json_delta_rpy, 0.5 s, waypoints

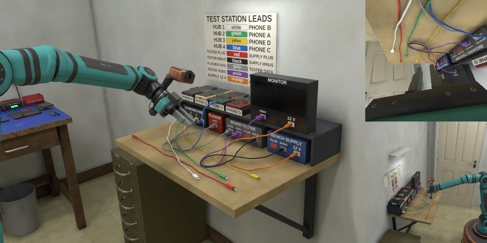R 794 3 134, 33 -69 -65, 90 43 1, 19. Camera 67 -878 535, 59 74 -33, 77 -64 -7

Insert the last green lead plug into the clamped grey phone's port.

{"arm": {"position": {"x": -30.0, "y": -139.3, "z": -30.4}, "rotation": {"roll": -0.3, "pitch": 0.5, "yaw": -26.9}}}
